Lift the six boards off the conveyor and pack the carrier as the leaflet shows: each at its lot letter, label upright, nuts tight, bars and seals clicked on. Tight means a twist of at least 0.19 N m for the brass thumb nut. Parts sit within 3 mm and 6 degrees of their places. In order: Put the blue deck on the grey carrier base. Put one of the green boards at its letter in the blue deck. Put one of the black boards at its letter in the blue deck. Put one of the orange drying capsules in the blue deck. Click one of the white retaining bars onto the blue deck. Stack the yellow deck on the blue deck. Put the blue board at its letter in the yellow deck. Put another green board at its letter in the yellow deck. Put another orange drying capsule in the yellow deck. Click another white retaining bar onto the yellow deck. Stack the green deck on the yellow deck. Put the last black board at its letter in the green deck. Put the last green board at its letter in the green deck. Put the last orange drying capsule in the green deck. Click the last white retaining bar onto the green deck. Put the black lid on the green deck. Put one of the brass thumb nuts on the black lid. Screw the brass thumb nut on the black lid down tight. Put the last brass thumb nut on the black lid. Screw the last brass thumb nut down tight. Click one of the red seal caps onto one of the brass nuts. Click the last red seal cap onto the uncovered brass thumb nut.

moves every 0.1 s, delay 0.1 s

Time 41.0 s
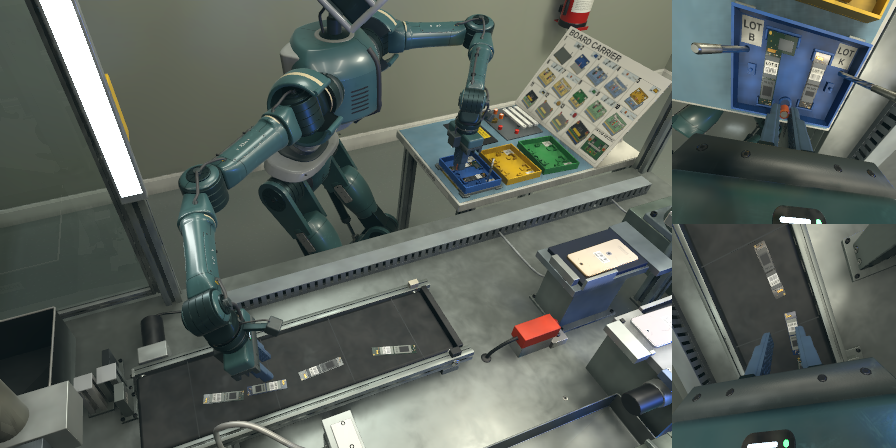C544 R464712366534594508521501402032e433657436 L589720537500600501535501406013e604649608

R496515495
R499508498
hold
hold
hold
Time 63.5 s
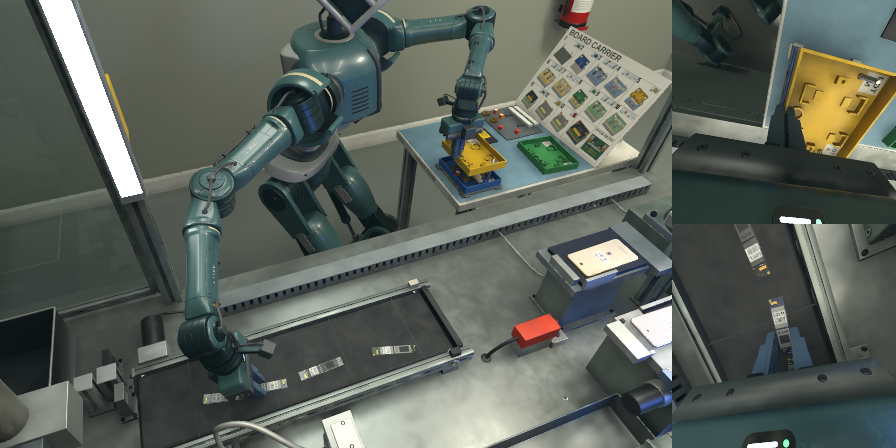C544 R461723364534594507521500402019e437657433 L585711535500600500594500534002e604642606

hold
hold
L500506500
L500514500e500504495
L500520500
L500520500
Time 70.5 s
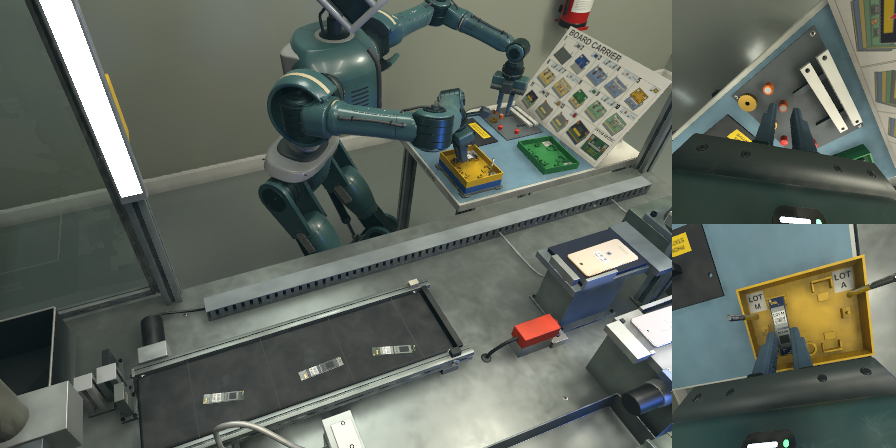C544 R593718546532594512534501406019e550645472 L643724621500600500587500450020e580650659

hold
hold
hold
R500500499500500500510
R500500499500500500507
R500500500
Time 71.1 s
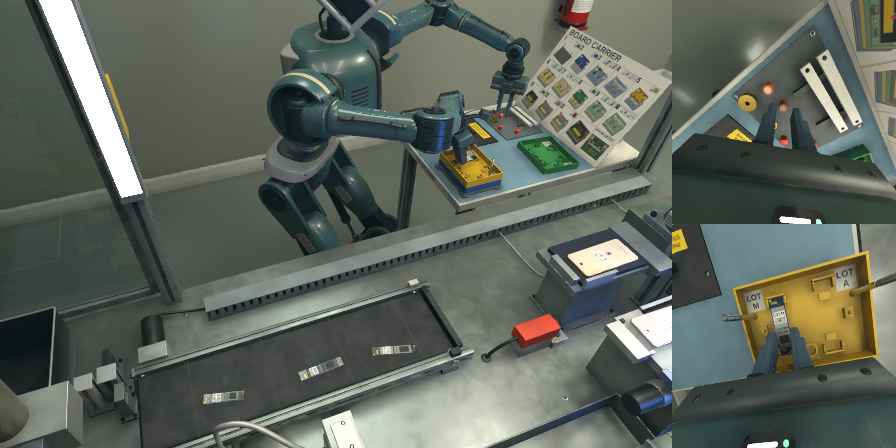C544 R593719546532594512534501406020e550646472 L643724621500600500587500450020e580650659

hold
R500497500
R500491500
R500481499
R499471498499501500500
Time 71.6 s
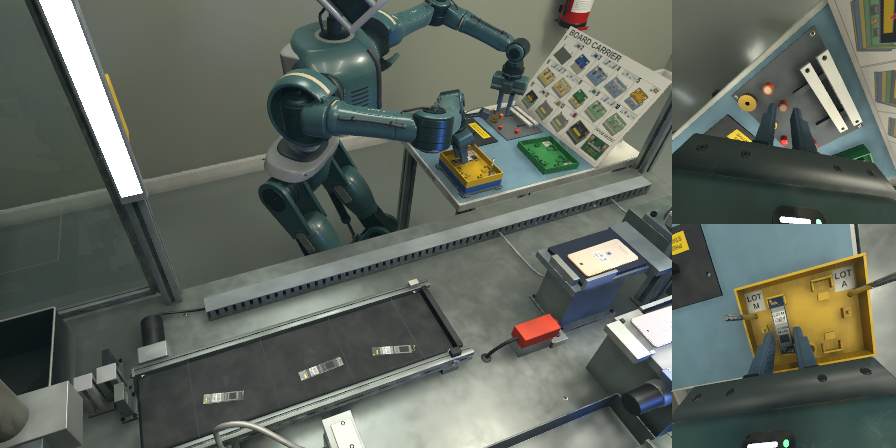C544 R593718546532594512534501406026e550645471 L643724621500600500587500450020e580650659

R497465490499507500500
R493463477500518500500
R489471463500527500500
R485483453500530500500e482481473
R483494447500531500500e480486471
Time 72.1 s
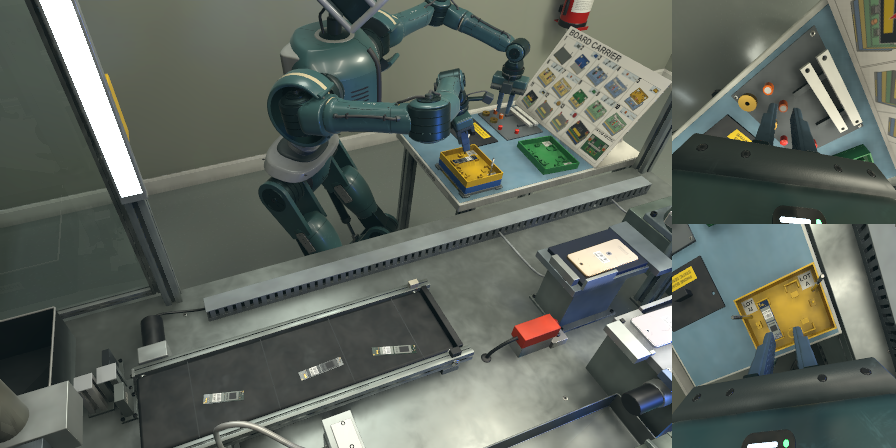C544 R590701537534594504512500401026e546635465 L643724621500600500587500450020e580650659

R482499445500531500500
R482500445500531500500
R482500445499531501500
R481501445499531501500
R481501446500531500500e472497473
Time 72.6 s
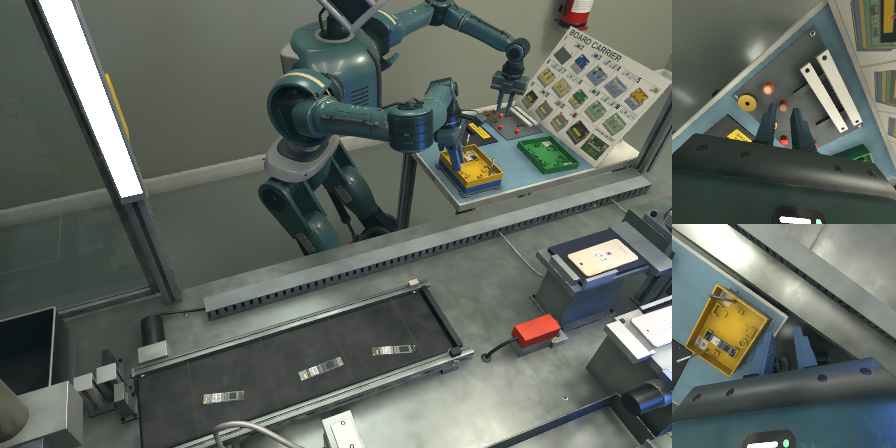C544 R580699508531594486456501410026e534630449 L643724621500600500587500450020e580650659

R480501445500531500503
R480500445499531501500
R480501447499531501500
R480501448499530500500
R480502447500530500500e467504481
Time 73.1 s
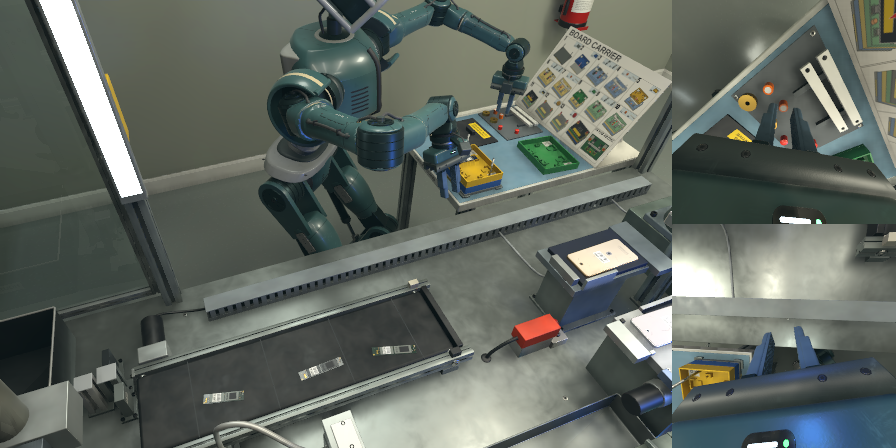C544 R571699482520594473418501443029e518631436 L643724621500600500587500450020e580650659

R480503447500530500500e467502484
R480504447499531501500e468505485
R480505449499531501500
R480506449500530500503
R480506449500530500500
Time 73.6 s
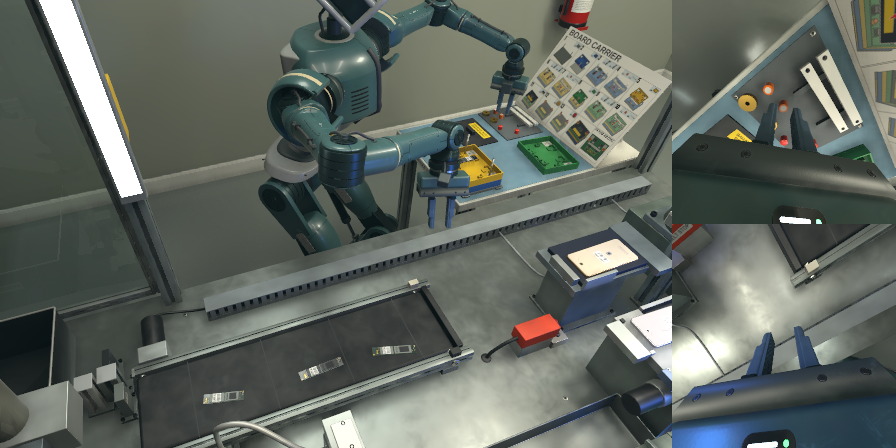C544 R559701452500594466400500502029e500634427 L643724621500600500587500450020e580650659

R480506449499531500500
R480506450499531500500e478506495
R480507450499530501500
R480506450500530500500
R480507450500531500500
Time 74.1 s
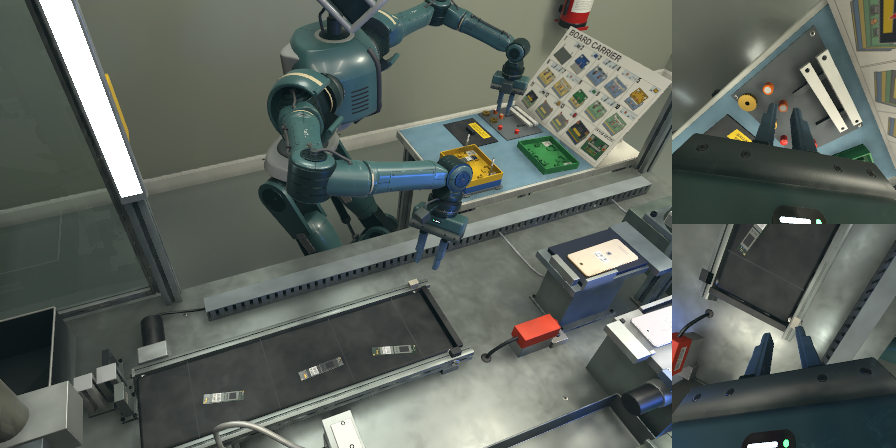C544 R548704425482594472416500555032e487638423 L643724621500600500587500450020e580650659

R481506451499530500500
R482506452499530500500
R482506452499530500500
R483509454499529500500e506503500
R485514458499527500500
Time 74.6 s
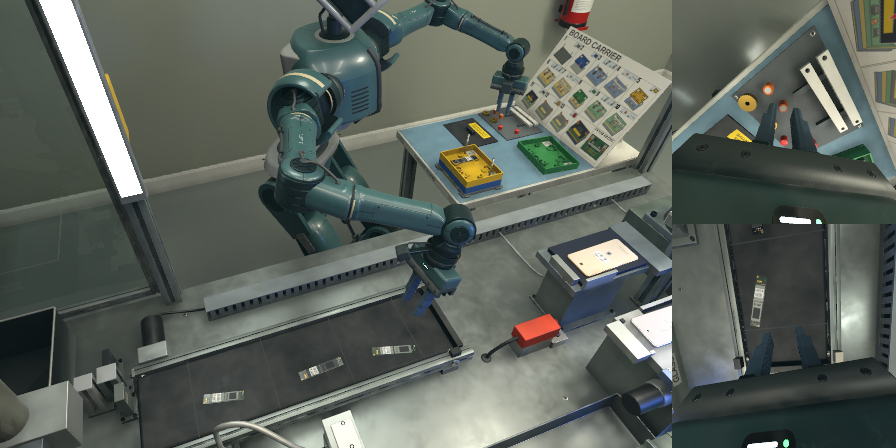C544 R537708399469594486459500591032e482643422 L643724621500600500587500450020e580650659

R489518469499522500500
R494521483499514500500
R498518493500507500500
R500511498
R501505500
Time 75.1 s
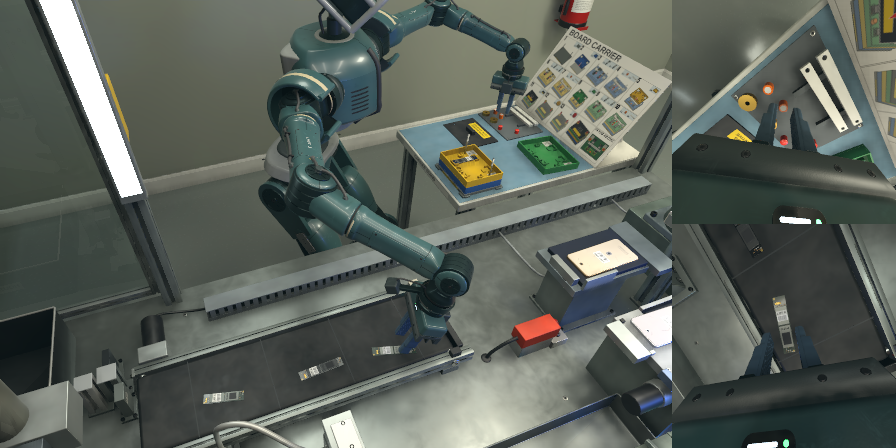C544 R532717385466594498492500600032e487646422 L643724621500600500587500450020e580650659

hold
R500500500
hold
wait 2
R500507501 L500506500
R500513501 L500512499
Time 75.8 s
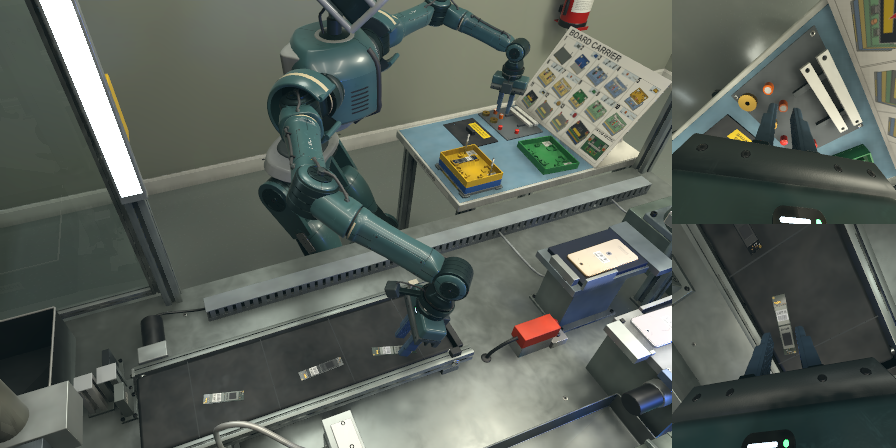C544 R532718385466594498492500600032e488647422 L643724621500600500587500450020e580650659

R500513501 L499513500
R500509500 L500509500
L500504500
R500501500
hold
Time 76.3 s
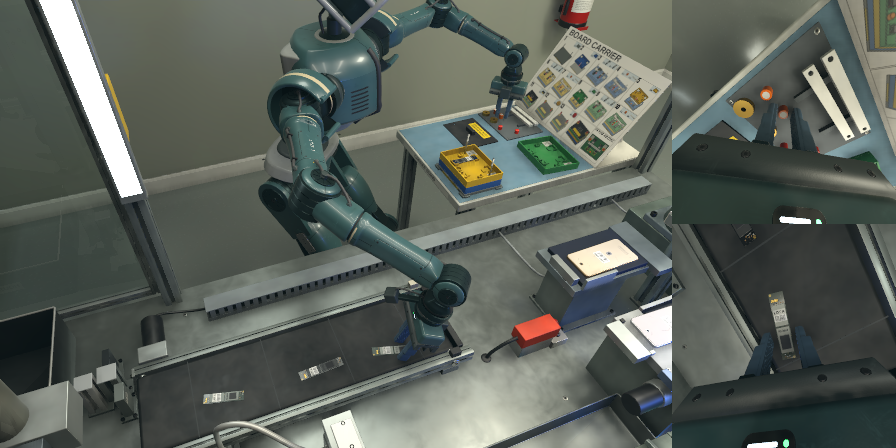C544 R532723385466594498492500600032e489649422 L643729621500600500587500450020e581651658

R500500500500500500481 L500500500500500500488
hold
hold
hold
hold
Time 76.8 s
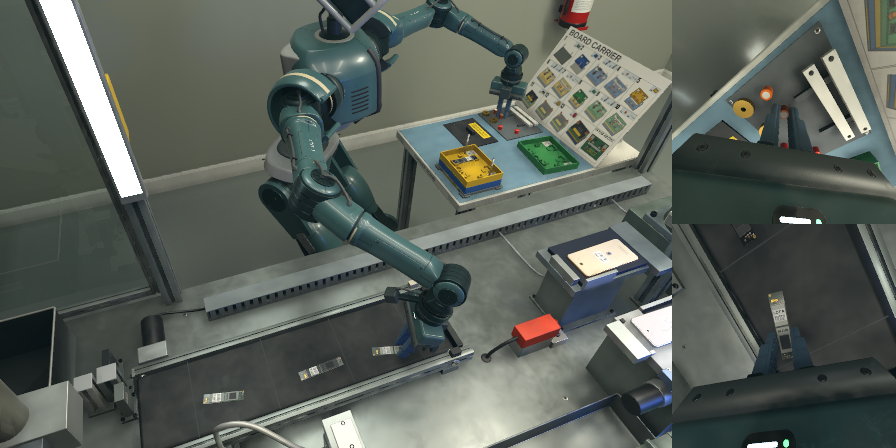C544 R532723385466594498492500600019e489649422 L642729621500600500587500450012e581651658

R500500500500500500493
R500500500500500500504
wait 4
R500494500
R501487501
R504479508
R509474517500499500500
R516476528500493500500
R522483537500485500500
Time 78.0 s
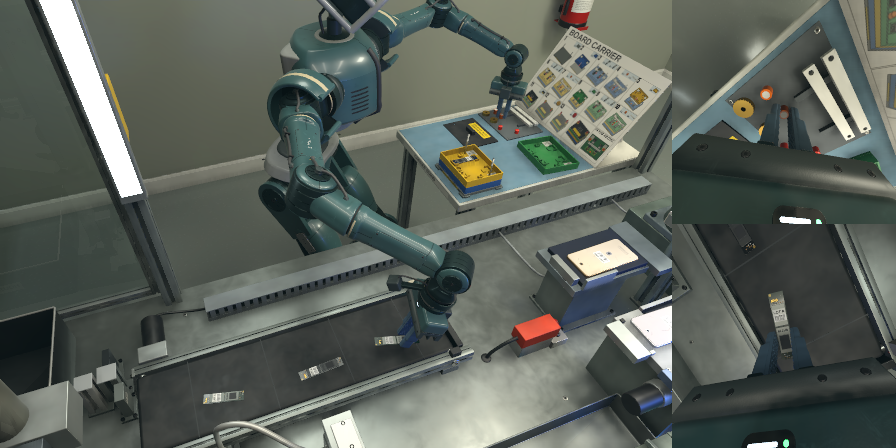C544 R534715389466594497492500600019e487646422 L642729621500600500587500450012e581651658

R524488540500476501500e505489502
R525489541500469501500e508487503
R526489541501467500500e511489503
R526489541501467500500e512492503
R527489542501466500500
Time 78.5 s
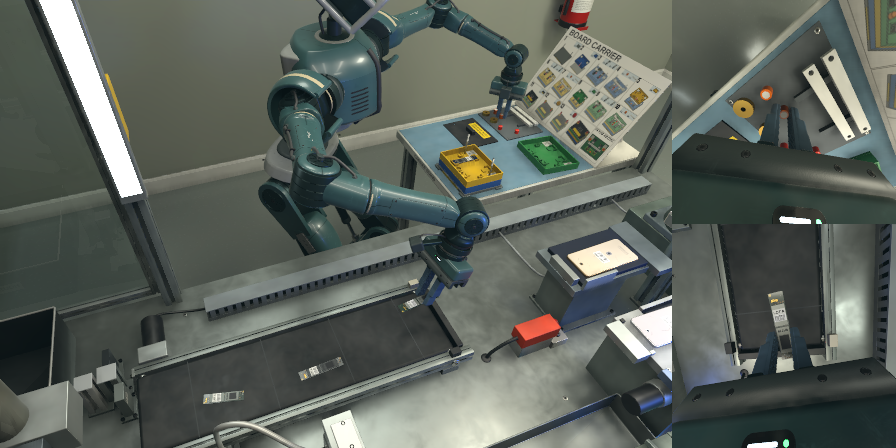C544 R546708409470594482449500586019e490640423 L642729621500600500587500450012e581652658

R527490542500466500500
R527490542500466500500
R527490543501466500500
R527490543501466500500
R528491543500466500500e521490509
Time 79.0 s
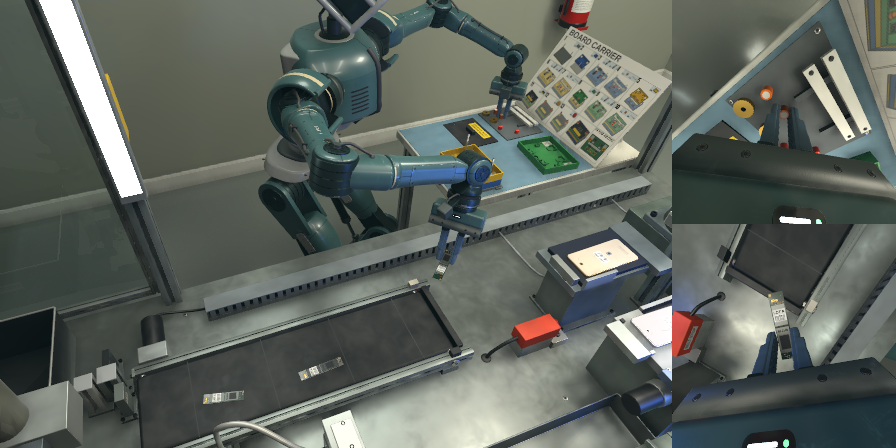C544 R561702432486594468408500539019e499636426 L642729621500600500587500450012e581651658

R528493544500467500500e523489511
R528495544501467500500
R528498545501466500500
R528500545501466500500
R528500546500466500500
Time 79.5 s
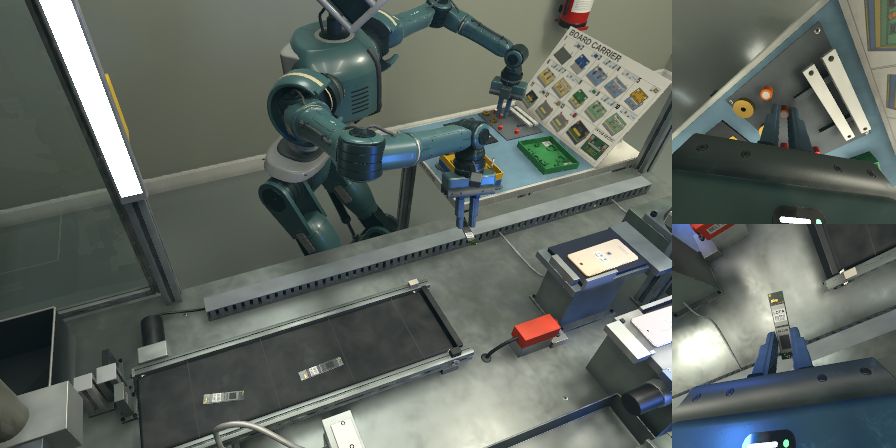C544 R576699455507594466402500478019e512632432 L642729621500600500587500450012e581651658

R528500547500466500500e524496516
R527500546501466499500
R527500547501466499500
R525500548500466500500
R523500549500466500500
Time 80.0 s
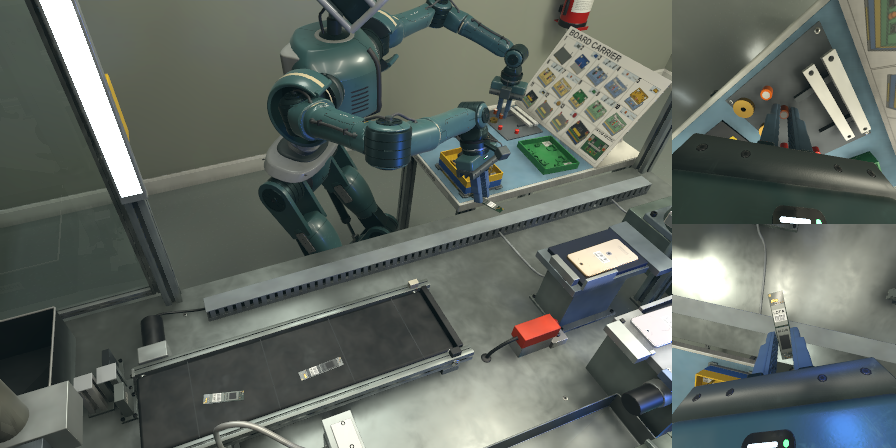C544 R591699480526594477434500425019e525632440 L642729621500600500587500450012e581651658

R516500551501466500500
R510500553501466500500e518500519
R504500553500467500500
R501501554500466500500
R498503555501466500500
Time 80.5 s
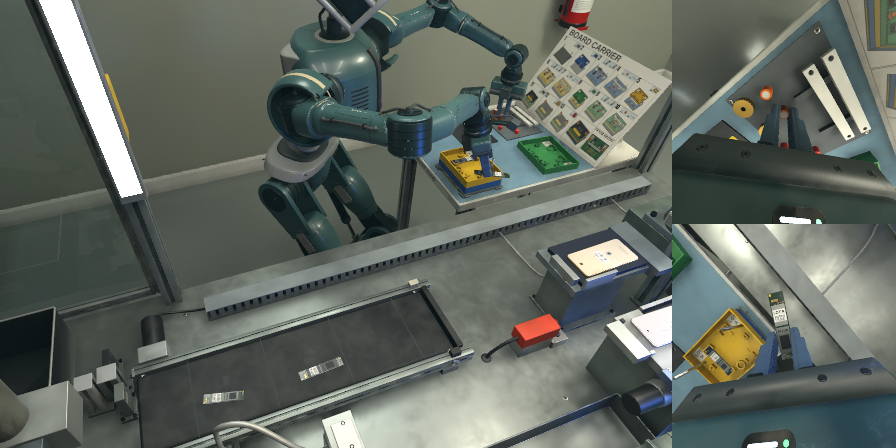C544 R599699507534594496490500401019e536633450 L642729621500600500587500450012e581651658

R498506552501468500500
R499517540501479500500
R499529528501490500500
R500531514
R500526505
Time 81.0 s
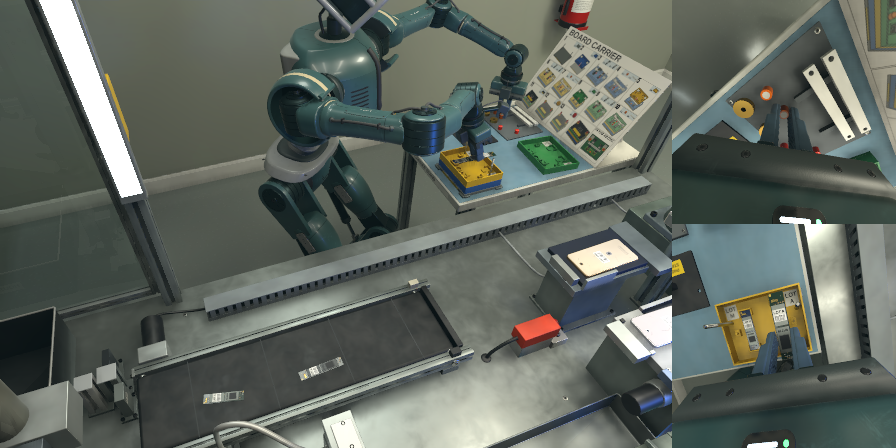C544 R598706530532594512535500406019e544639460 L642729621500600500587500450012e581651658

R500516500
R499508499
R500503499
hold
hold
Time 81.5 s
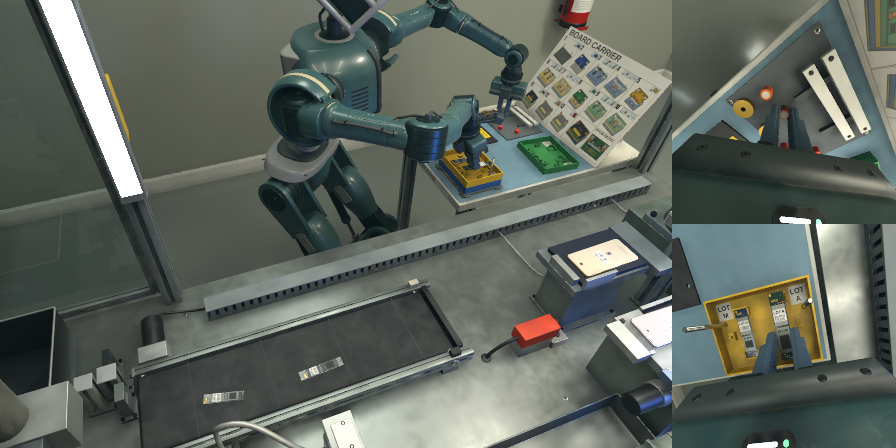C544 R598714532532594513535501406019e545644461 L642729621500600500587500450012e581651658

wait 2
R499505500500499499500
R499511499
R499512499
R500508500
R500506500
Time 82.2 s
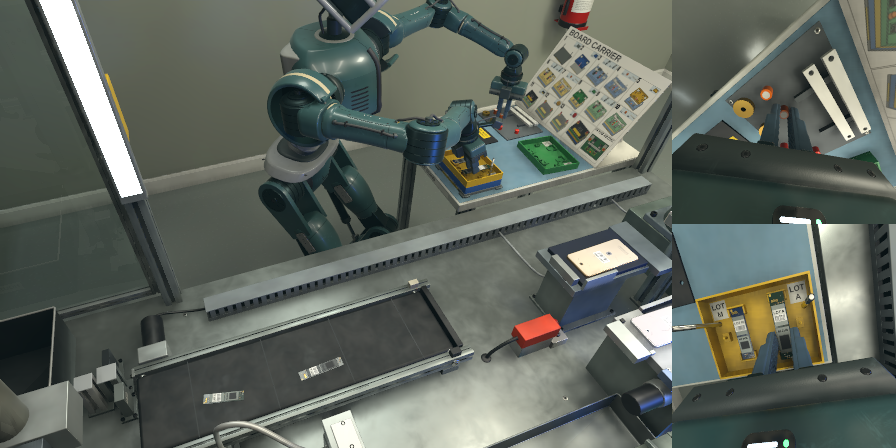C544 R598717531533594513535500407019e545646461 L642729621500600500587500450012e581651658

R500505500
R500503500
hold
hold
R500501500500500500510 L500494500
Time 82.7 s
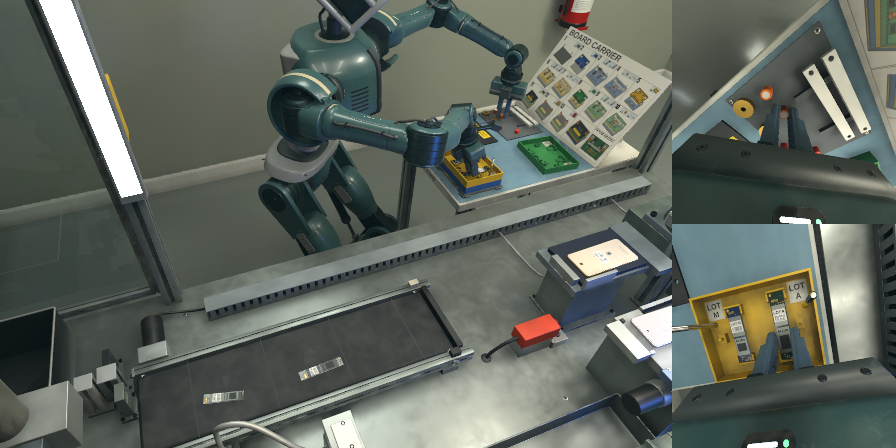C544 R598719531533594513535500406019e545647461 L642729621500600500587500450012e581651658

R500500500500500500507 L499486499
R500494500e500492501 L496477494500501500500
R500486500e499488500 L491471486500503500500
R499475498 L484471475500506500500
R497466495500502500500 L478474465500509500500
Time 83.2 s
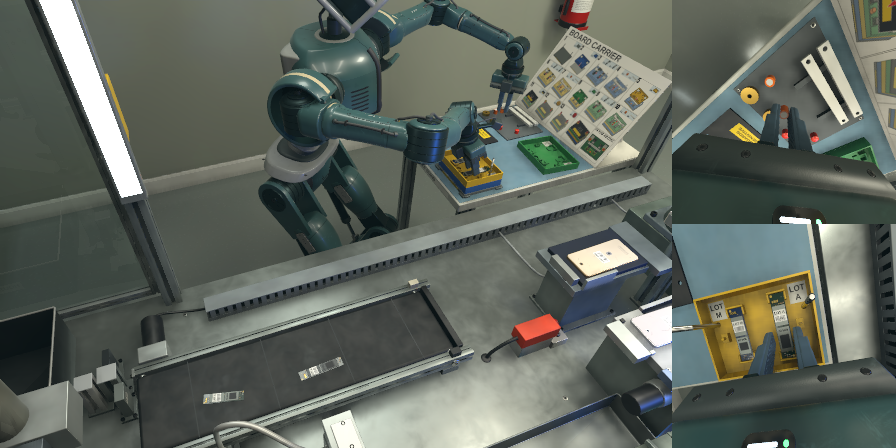C544 R598717531533594513535500406026e545644461 L641720618500600500586500449012e580650660

R492462484500511500500 L474479458501510501500
R484465473500520500500 L472482455500511501500
R478477461500525500500 L472484455500511501500e511490488
R473489454500526500500 L471484455500511500500e513491486
R471497451500526501500 L472484455500511500500e515493483
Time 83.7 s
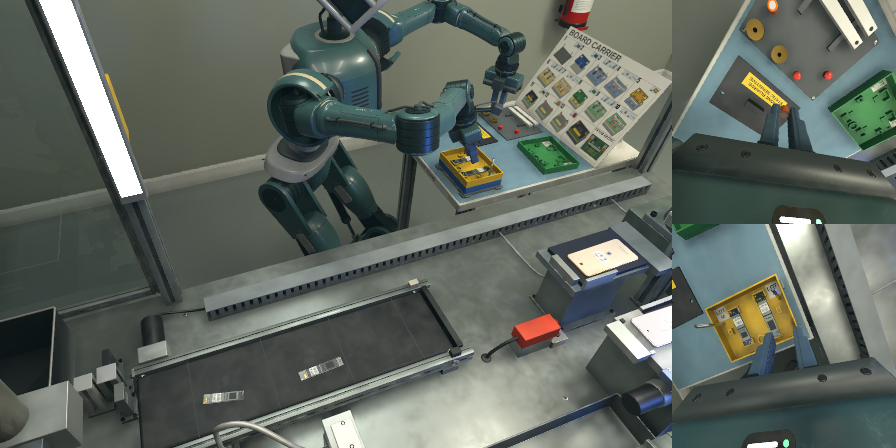C544 R592700521535593505512500401026e538634453 L627709597500600500575500434012e582647657

R470500451500527501500 L472485455500511501500e517491479
R469501450499527501500 L472485455500511501500
R469501450499527501500 L471487454500511501500
R469501450500526500500e464498476 L471490454500511500500
R469501450500527500503 L471494453500511500500
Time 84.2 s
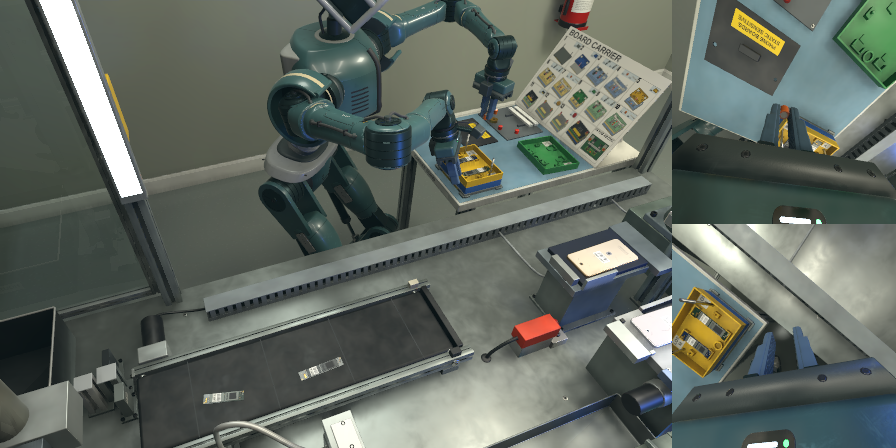C544 R576699495533594488465501406026e522632438 L612701573500600501560501420012e591642645

R468501451500526501500 L471496453500510500500e518490461
R469501451499526501500 L471499454500510501500e517492456
R469501452499526501500 L471503454499511501500e514494455
R469500452500526501500 L473508456499511500500e512499454
R468501451500527501500 L478520463500508500500e510508459
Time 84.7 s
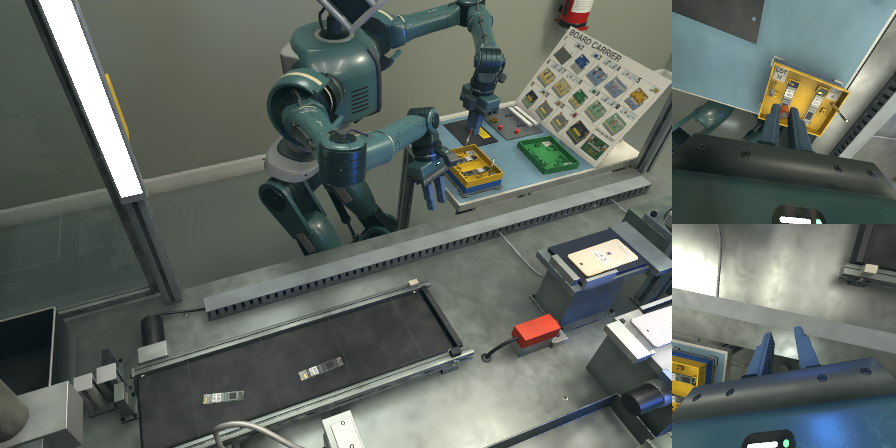C544 R559699469524594474425501433029e499633427 L596700548500600501544501410012e600638623

R467502452499527500500 L484529473500506500500e507513469
R468503453499526500500 L491531486e504514482
R469503453500526501503 L497525495e502512493
R469505453500526501500 L500516499e501508499
R468506453500526501500 L500509501
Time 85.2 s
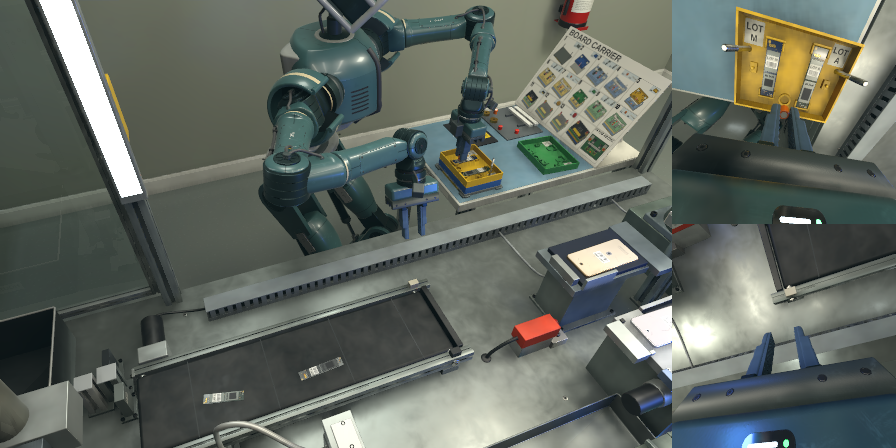C544 R542700444509594467403501476031e474640422 L589712536500600501535501406012e604643608

R468506453499526500500
R468506453499526500500 L500500500
R468506454499526500500
R468506454500526501500
R469506455500526501500
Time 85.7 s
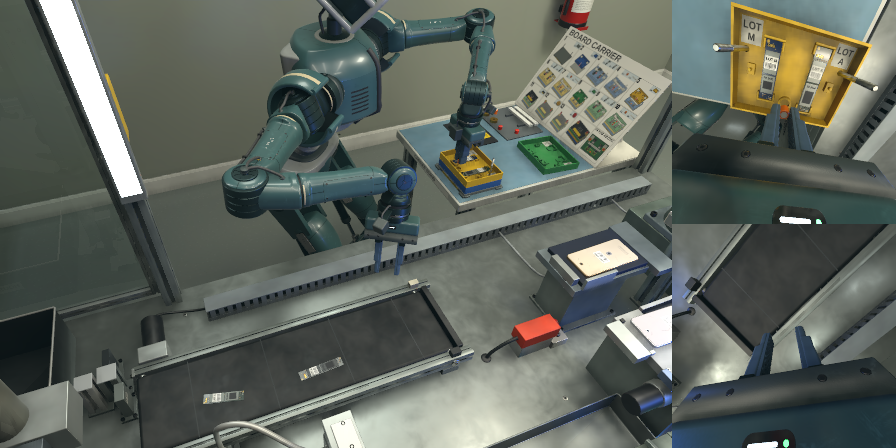C544 R524704419492594467403501524032e455649425 L589715536500600501535501406012e604644608

R469506455499526500500
R469506455499526500500
R469506455499526500500
R470506455499526500500
R470507455499526500500
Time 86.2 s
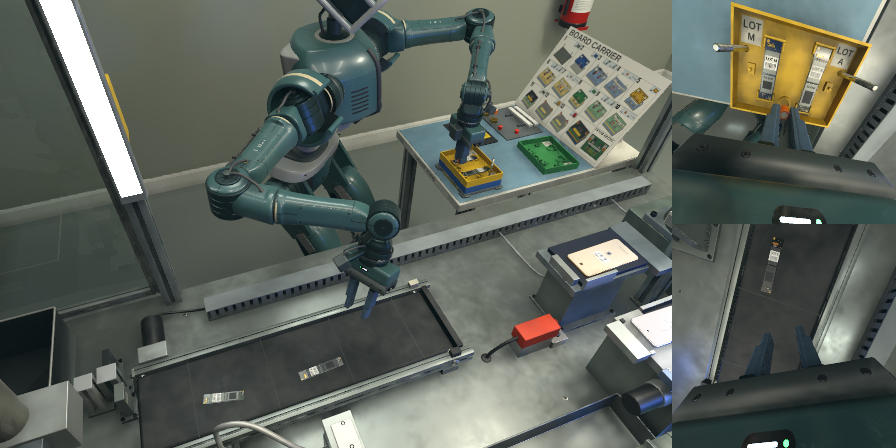C544 R509707398479594474422500563032e447652428 L589714536500600501535501406012e604644608

R473511460500524500500
R477516467500521500500
R486519478499515500500
R493520489499509500500
R498514496
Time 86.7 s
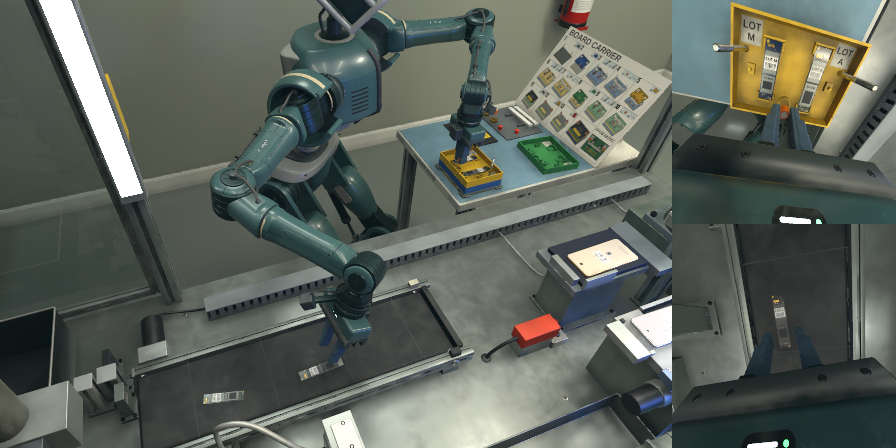C544 R494714377469594486458500591032e450652427 L589714536500600501535501406012e604644608

R500508499500501500500
R501503500
hold
hold
hold
hold
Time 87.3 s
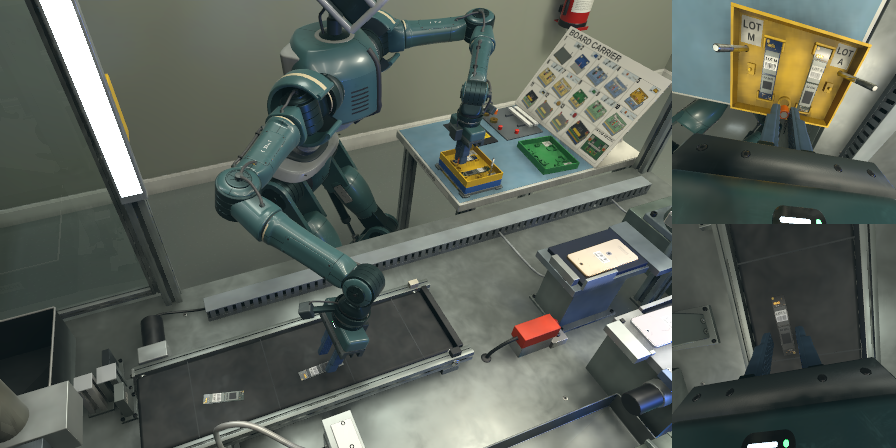C544 R494718376469594487461500592032e451652426 L589714536500600501535501406012e604644608

L500507500
L501513500
L501513500
L500509500
L500507500
L500506500
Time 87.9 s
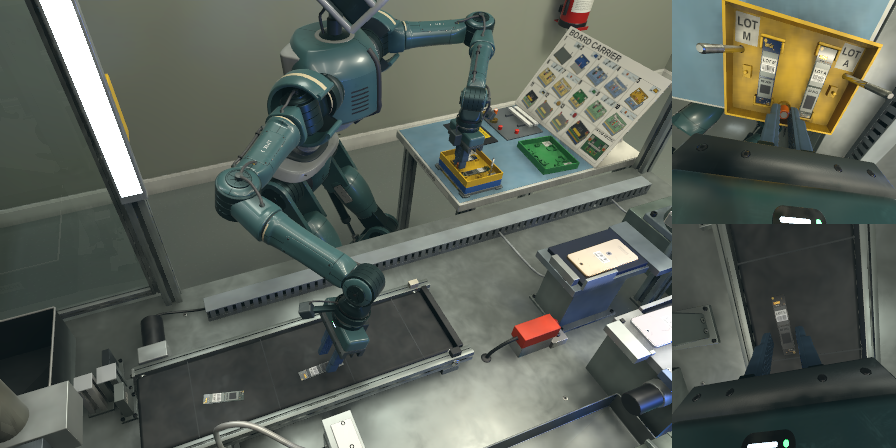C544 R494718376469594487461500592032e451652426 L589719536500600501535501406012e604647607

hold
L500501500
hold
hold
L500500500500501500510
L500500500500501500508
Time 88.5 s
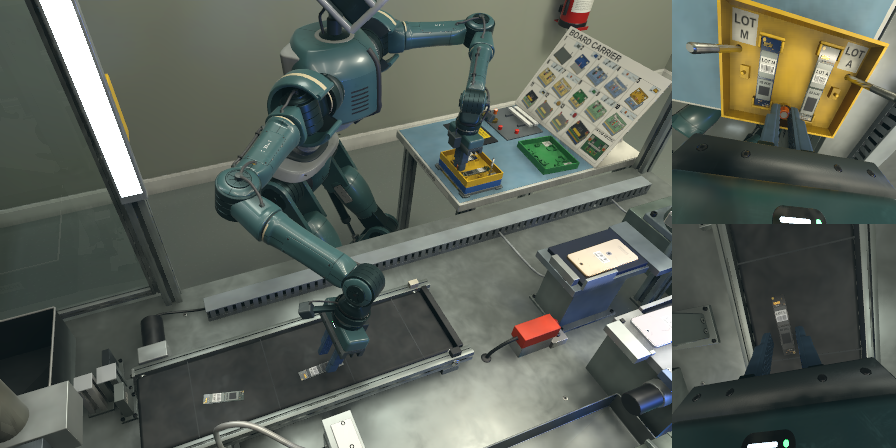C544 R494718376469594487461500592032e451652426 L589721536500600501535501406012e604648607

hold
hold
L500497500
L500491500
L501481501500499500500
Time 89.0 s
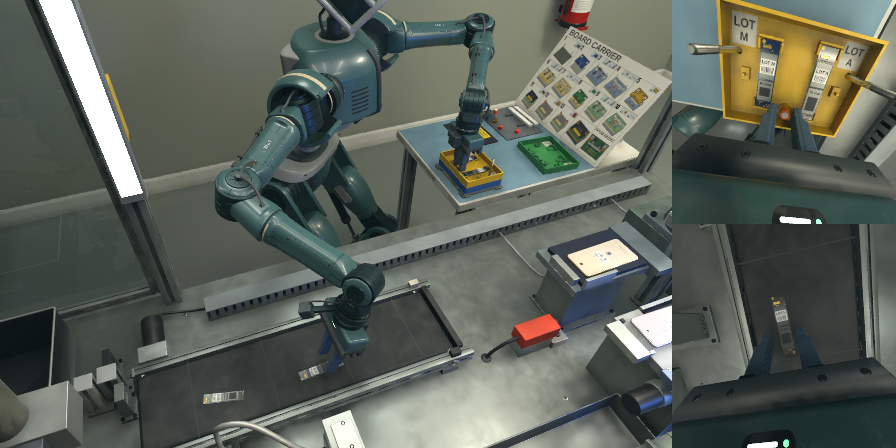C544 R494718376469594487461500592032e451652426 L589720536500600501534501406020e604647607

L502471503
L506466508500495500500
L513467516500488500500e495481521
L521473525500483500500
L526484533500481500500
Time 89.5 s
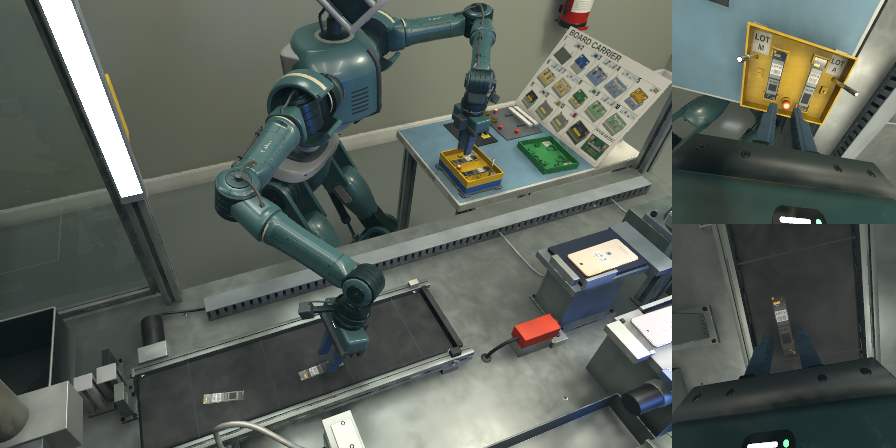C544 R494718376469594487461500592032e451652426 L592706540500600501542501409020e603640613

L529493536500481500500
L531498537500481500500
L531501537500481500500
L530503537500481500500e487503531
L531504538500481500500e487503527
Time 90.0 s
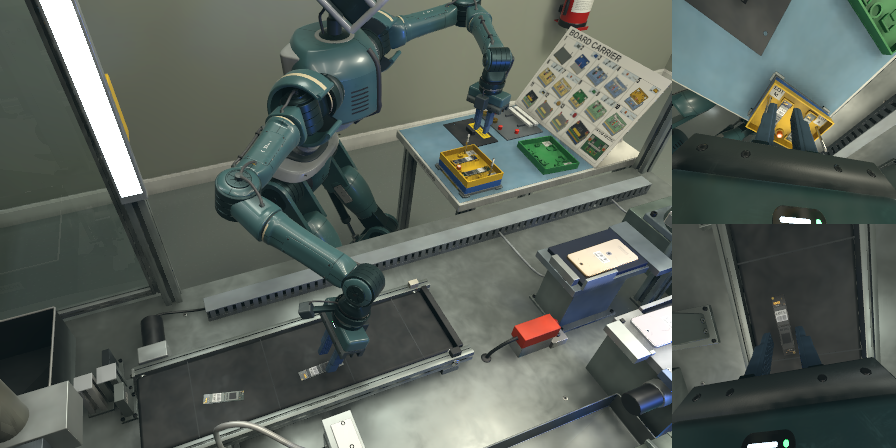C544 R494718376469594487461500592032e451652426 L607702558500600500571500429020e598641632

L531504537500481500500e487503525
L531506536500481500500
L531508536500481500500
L531510537500481500500
L530510537500481500500
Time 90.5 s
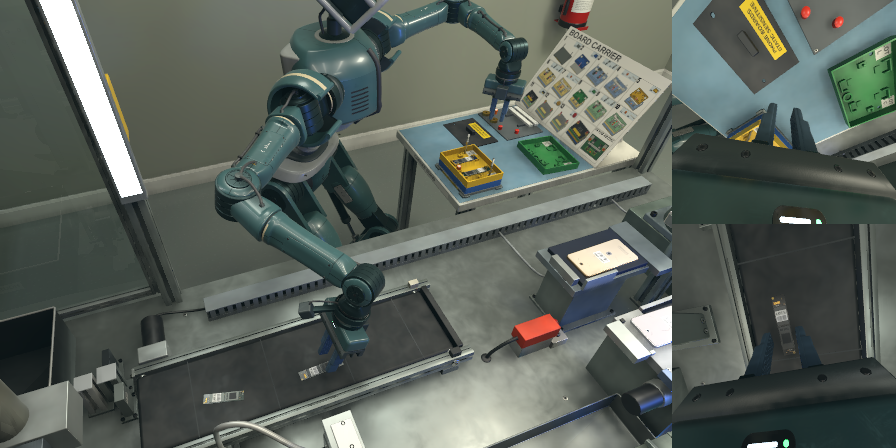C544 R494718376469594487461500592032e451652426 L624704577499600500591501458020e591643645

L530509536500481499500
L530509536501481499500
L531510536501481500500
L531510536500481500500e498500502
L530511536500481500500
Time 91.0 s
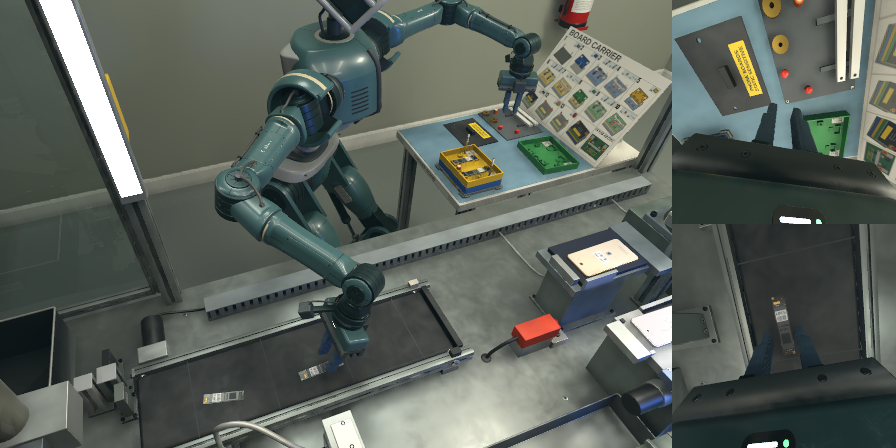C544 R494718376469594487461500592032e451652426 L640710597499600500600501492020e588647650

L530510536500481499500
L528514534500482499500
L525518529500483499500
L518521521500486500500
L510521511500491500500
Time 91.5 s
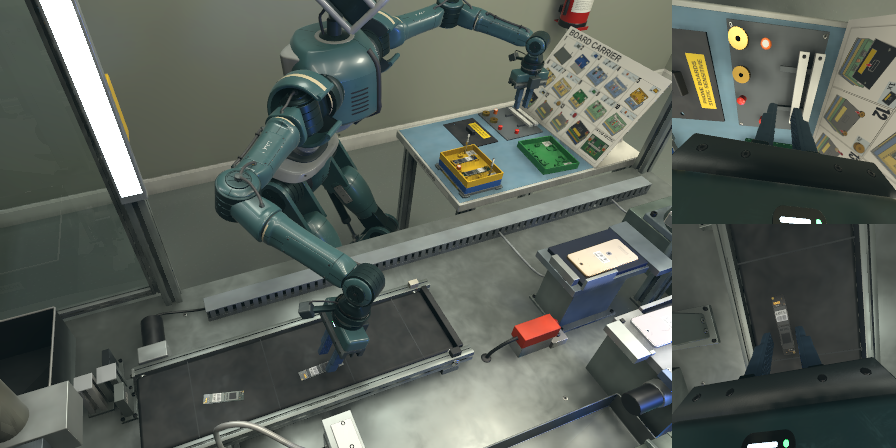C544 R494718376469594487461500592032e451652426 L655717615500600500597500526020e589649649

L505517505500495500500
L502511501
L500505500
hold
L500500500
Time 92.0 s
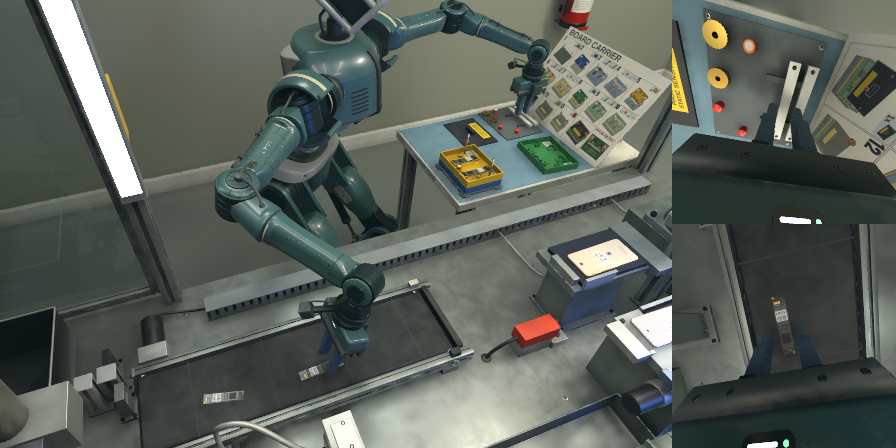C544 R494718376469594487461500592032e451652426 L658724618500600500594501534020e591652647

hold
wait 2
L498503499
L496506498501500500500
L497507499
L498507499
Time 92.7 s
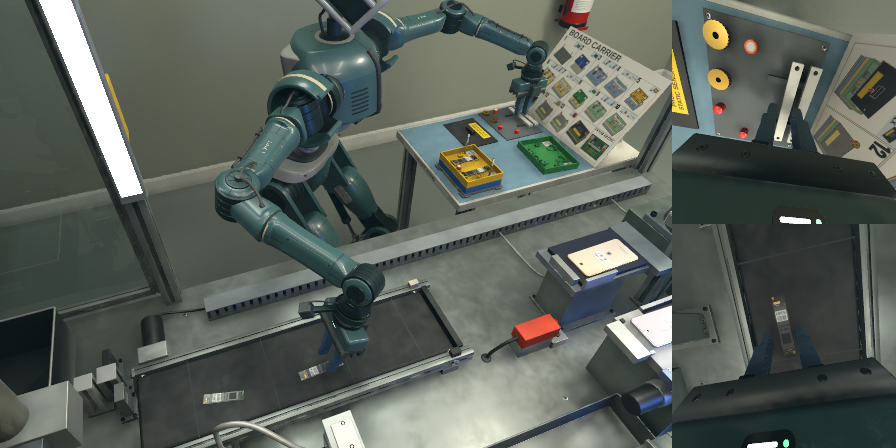C544 R494718376469594487461500592032e451652426 L657726618500600500594500534020e590652647

hold
hold
L497502499
L495502498
L496501499
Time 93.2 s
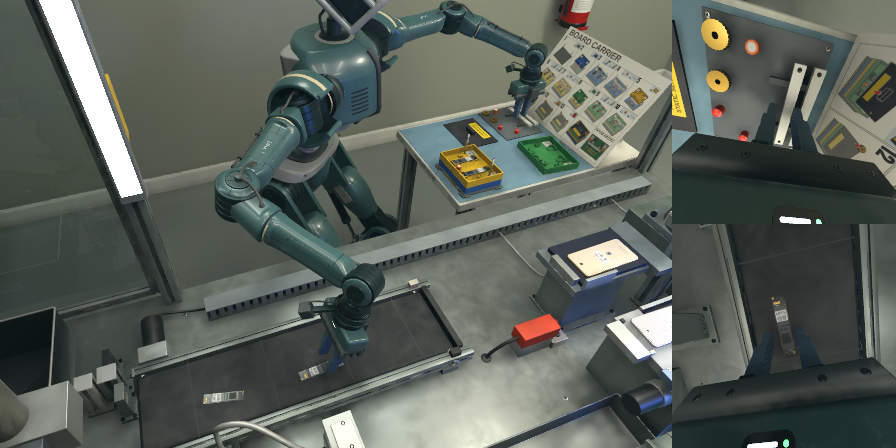C544 R494718376469594487461500592032e451652426 L656727617500600501594500534021e590652647

L499499500
L503499502
L505499502
L504502502
L502504501
